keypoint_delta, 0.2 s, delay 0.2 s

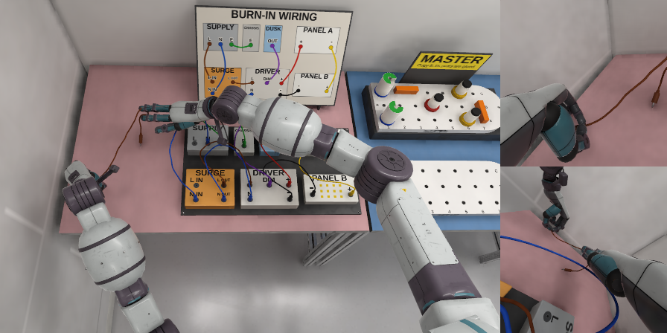R -142 1083 640, -17 95 26, -98 -20 9, 35, tips 72 128 91, 37 177 120, 7 190 126. L -410 1162 463, 14 97 19, 81 0 -58, 0, tips 24 -48 133, 28 -67 136, 9 -54 85. Base. Camera 1201, 7 91 41, 100 -7 0

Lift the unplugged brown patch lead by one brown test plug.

R500500500504501499496500500t500500500i500501499m500500500 L493499492508498502501498507t501497499i500503498m500500500 B500500500
